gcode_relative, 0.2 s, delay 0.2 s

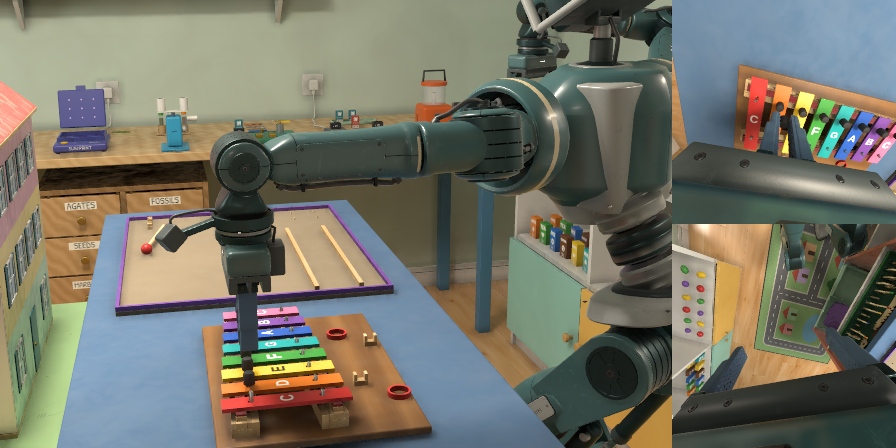R 339 -241 228, 0 0 -100, 0 100 0, 110. L 4 757 104, 1 -1 -100, 86 -51 2, 13. Base. Camera -797 1328 505, 72 -64 -26, -67 -74 -2

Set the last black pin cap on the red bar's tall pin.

T2 G91 G1 X-8.7 Y6.0 Z-8.4 A0.0 B0.0 C0.0 S0.0
